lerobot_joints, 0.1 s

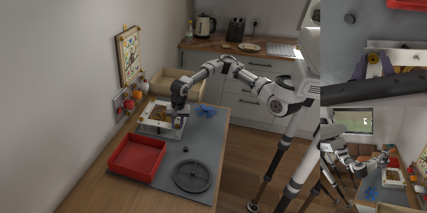R joints 43 99 -90 110 -82 88 139, 697 97 98, 0 0 -100, 95 31 0, 30. Torso joints 579. Base. Camera 487 916 798, 29 -77 -57, -94 -34 0
{"j1.pos": 43.4, "j2.pos": 98.5, "j3.pos": -89.5, "j4.pos": 110.4, "j5.pos": -82.0, "j6.pos": 87.8, "j7.pos": 138.5, "grip.pos": 28, "t1.pos": 578.6, "forward.pos": 0.0, "left.pos": 0.0, "turn_left.pos": 0.0}

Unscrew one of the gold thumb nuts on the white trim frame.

{"j1.pos": 43.4, "j2.pos": 98.5, "j3.pos": -89.5, "j4.pos": 110.6, "j5.pos": -82.2, "j6.pos": 87.7, "j7.pos": 138.5, "grip.pos": 28, "t1.pos": 578.6, "forward.pos": -0.1, "left.pos": -0.1, "turn_left.pos": 0.0}
